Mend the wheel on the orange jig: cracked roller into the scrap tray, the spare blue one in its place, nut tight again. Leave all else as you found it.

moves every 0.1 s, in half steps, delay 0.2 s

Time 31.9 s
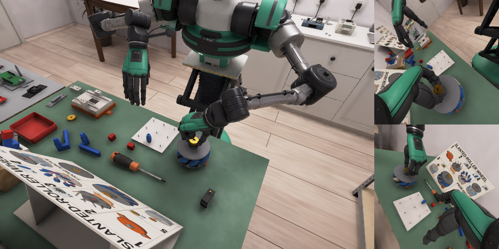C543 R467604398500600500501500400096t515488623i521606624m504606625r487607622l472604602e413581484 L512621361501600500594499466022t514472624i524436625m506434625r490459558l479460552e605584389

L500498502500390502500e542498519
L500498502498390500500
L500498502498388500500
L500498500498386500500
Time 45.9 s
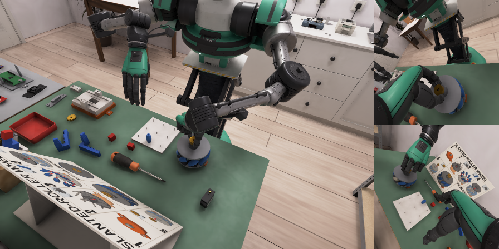C543 R467604398500600500501500400096t515488623i521606624m504606625r487607622l472604602e413581484 L512621361500600500520500402024t515474625i524435625m506435626r490460566l479461560e577581385

Lr500500497
L500498502500482500500t502480494r500500497l501499498
L500498502500458500500l500500498
L500498500500428500500r500500497l500500498e571512504
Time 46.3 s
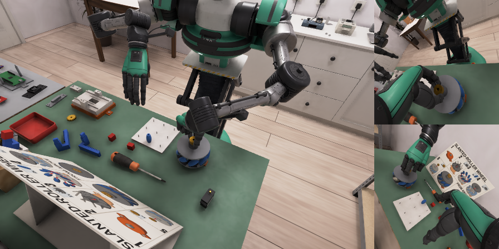C543 R467604398500600500501500400096t515488623i521606624m504606625r487607622l472604602e413581484 L512621361500600500524500403022t515473624i523436625m506435625r490460562l479460556e579581385

L500498500500404500500m500511496l500500498
L502498500500390502500r500499497l500499498
L502498500498386502500
L502498500498386502500r500499498l500499498e600496527
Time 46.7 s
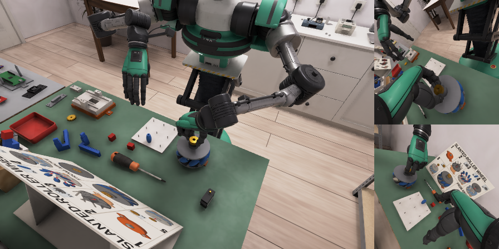C543 R467604398500600500501500400096t515488623i521606624m504606625r487607622l472604602e413581484 L512621361501600500575499434022t515473624i523436625m506435626r490460559l479460553e595584387

L502498500500386502500
L502498502500386502500
L500498502500390502500t501480494r499499499l500499499e538506518
L500498502498390500500
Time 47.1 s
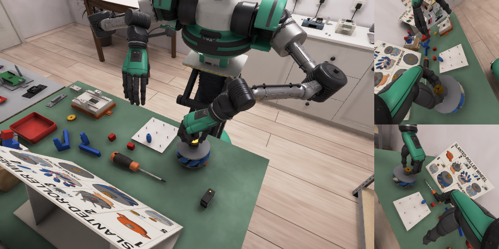C543 R467604398500600500501500400096t515488623i521606624m504606625r487607622l472604602e413580484 L512621361501600500600499509022t515472624i523435625m506435626r490459557l478459552e612583392

L500498502500388500500
L500498502498386500500m500512495r500498499
L500498502498386498500t503481494i499509497r500499500
L500498502498398498500t501491498i500504499m500506498
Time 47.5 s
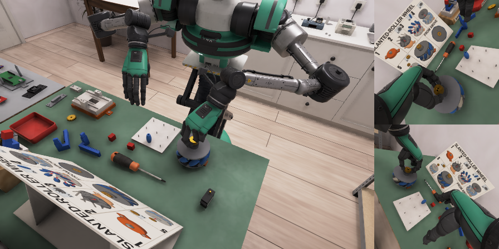C543 R467604398500600500501500400096t515488623i521606624m504606625r487607622l472604602e413581483 L512621361500600500556500583022t514472624i523435625m506435626r490457556l478458551e611586392

L500498502500418498500t500501500i499500500m499500500r500501500
L500498502500462498500i499499500m499499500r500501500
L500498502500514498500t500501500i500498500m500499500
L502500502500562498500t500502500i500498500m500499500
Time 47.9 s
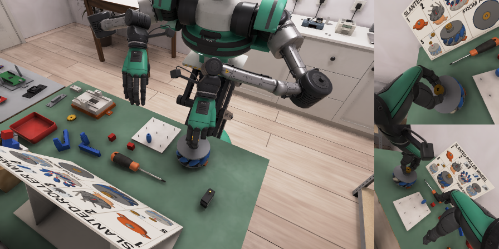C543 R467605398500600500501500400096t515488623i521606624m504606625r487607622l472604602e413581483 L512621361500600500516500599026t514474624i523433626m506433626r490458556l478458551e600590390

L502500502500594498500t501500500i500501500m501501499r500501502l500501502
L502500502500610500500t501495500i500501500m500503499r500501510l501503509e568472516
L502498500500614502500m500502499
L500498500500602502500t500495500
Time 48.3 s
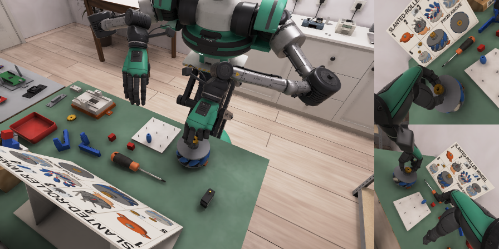C543 R467604398500600500501500400096t515488623i521606624m504606625r487607622l472604602e413581484 L512621361502600500566499575026t515473624i524432626m506432626r490460560l478460554e611587392

L500498498500582502500t500495499i500505499m500504499l500500501
L500498498500552502500t501488496i499508498m500508497r500500498l500500498
L500498500500524502500t502480494i499511497m500511496r500500497l501500497
Lt501480493r500500497
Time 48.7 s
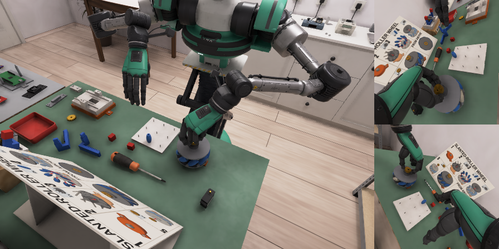C543 R467604398500600500501500400096t515488623i521606624m504606625r487607622l472604602e413581484 L512621361501600500596499526024t515472625i524434626m506433626r490459565l478461559e613585393

Lt500487496i499506498m500507497r500500497l501499497
Lr500500497
Lr500500497l500500498
Lr500499497l500500498
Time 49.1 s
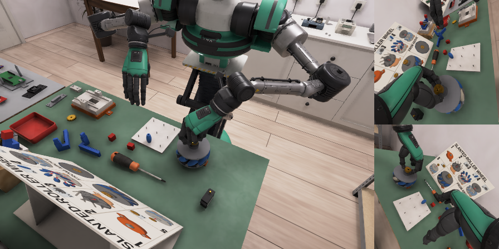C543 R467604398500600500501500400096t515488623i521606624m504606625r487607622l472604602e413581483 L512621361501600500597499524023t516472624i524434625m506434625r490459561l479460555e614585393

hold
Lm500507498r500499497l500499498
L498496502
hold
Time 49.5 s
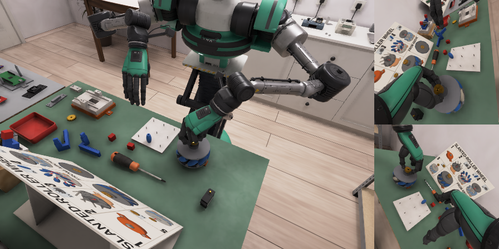C543 R467604398500600500501500400096t515488623i521606624m504606625r487607622l472604602e413581483 L512621361501600500597499524023t515472624i524434625m506434625r490458557l479460553e614585393

Lt499486496r500499499l500499499
L500496502500494500500
L500496502500474500500
L498498502500448500500
L498498502500418500500t501487496r499499499
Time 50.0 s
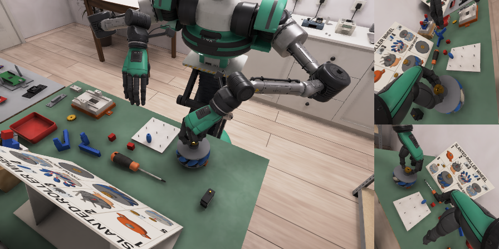C543 R467604398500600500501500400096t515488623i521606624m504606625r487607622l472604602e413581483 L512621361501600500596499527023t514472624i524434625m506434626r490458556l478459551e614585393

L500498502500398500500t502485496i499507499m500508497
L500498500500388500500t503483495i499508498m500510496
L498498500500390500500t504481494m500511496e429516480
L498498500498406498500
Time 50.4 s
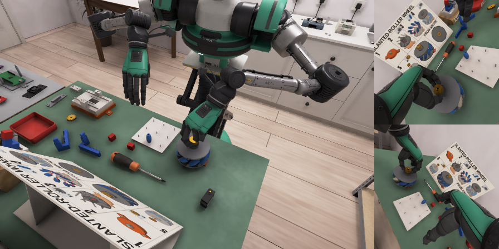C543 R467604398500600500501500400096t515488623i521606624m504606625r487607622l472604602e413581484 L512621361500600500565500576023t513471624i524435625m506433626r490457556l478458551e609587392

L500496500498430498500i498508498
L500494502500460498500
L500494502
L502494500
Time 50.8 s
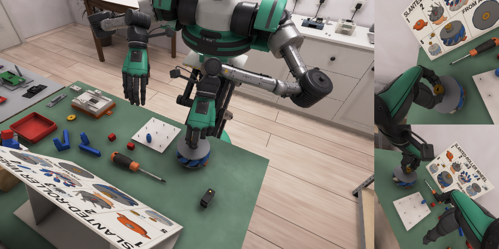C543 R467604398500600500501500400096t515488623i521606624m504606625r487607622l472604602e413581483 L512620361499600500509500600022t514471624i524434625m506434626r490457556l478458551e598590389

L502494500t502487497i499506498m500508497
L500494500
hold
Lm500507497
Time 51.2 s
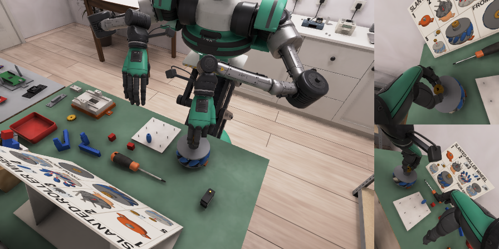C543 R467604398500600500501500400096t515488623i521606624m504606625r487607622l472604602e413581484 L512619361500600500508500600023t515472624i524434625m506434626r490457556l478458551e597589389

hold
hold
hold
L502496502
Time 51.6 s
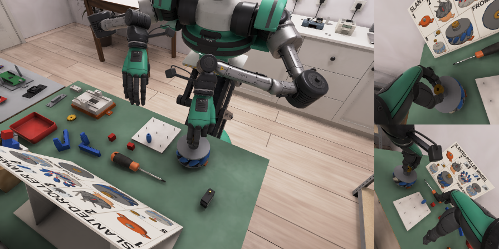C543 R467604398500600500501500400096t515488623i521606624m504606625r487607622l472604602e413581484 L512619361500600500508500600023t515472624i524434625m506434625r490457556l478458551e597589389

L504480500500502500500
L510466497500506500500
L525474493500518500500
L543490487500528500500t500484495i499507498m500508497
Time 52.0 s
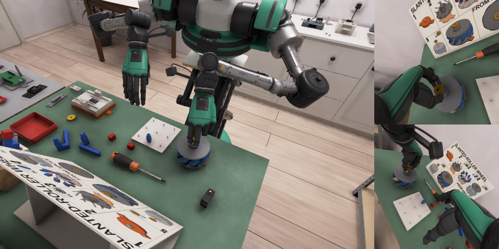C543 R467604398500600500501500400096t515488623i521606624m504606625r487607622l472604602e413581484 L513615361500600500511500599023t516472624i524435625m506434625r490457556l478458551e598588389

L554502482500536500500t500482494m500509497
L558504479500538500500t501480494i498508498m500510497
L558504479500538500500
L558504481500538500500t501481494i498509498m500510496
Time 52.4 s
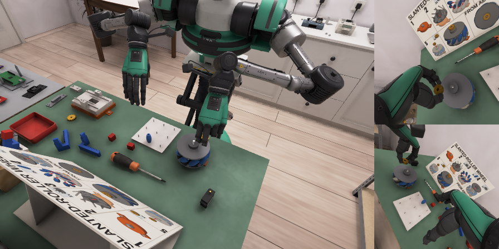C543 R467604398500600500501500400096t515488623i521606624m504606625r487607622l472604602e413581484 L522615358501600500532500595022t515471624i524435625m506433626r490457556l478458551e613585393

L558510479500538502500m500511496
L558522479500538502500
L550556482500528500500e552480536
L539586488500518500500
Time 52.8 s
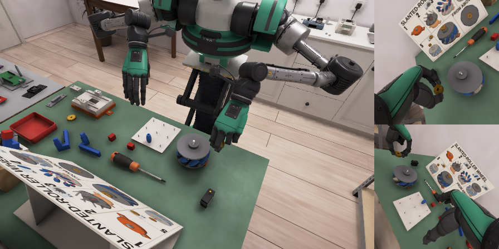C543 R467604398500600500501500400096t515488623i521606624m504606625r487607622l472604602e413581484 L534618354500600500557500582022t515471624i524434625m506433626r490457556l478458551e628580401

L523594493
L514580498
L506558501500500500500
L502538502t501486496i499507498m500508497
